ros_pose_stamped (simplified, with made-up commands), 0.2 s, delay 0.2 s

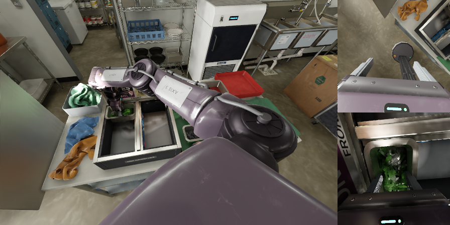R 652 -212 117, 0 0 -100, -80 60 1, 62. L 366 252 535, 0 0 -100, 0 -100 0, 110. Base. Head -47 52. Camera 109 -55 730, 42 -45 -79, -73 -68 0
right_pose: {position: {x: 0.6519, y: -0.2124, z: 0.1168}, orientation: {x: 0.449, y: -0.893, z: -0.003, w: 0.000}}
right_gripper: {position: 0.0617}
left_pose: {position: {x: 0.3659, y: 0.2523, z: 0.5349}, orientation: {x: 1.000, y: 0.000, z: -0.001, w: 0.000}}
left_gripper: {position: 0.1100}
base: {forward: 0.0000, left: 0.0000, turn_left: 0.000}
head: {pan: -0.818, tilt: 0.901}

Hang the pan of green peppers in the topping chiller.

right_pose: {position: {x: 0.6526, y: -0.2126, z: 0.1133}, orientation: {x: 0.449, y: -0.893, z: -0.002, w: 0.000}}
right_gripper: {position: 0.0756}
left_pose: {position: {x: 0.3653, y: 0.2530, z: 0.5349}, orientation: {x: 1.000, y: 0.000, z: -0.001, w: 0.000}}
base: {forward: -0.0001, left: 0.0000, turn_left: 0.000}
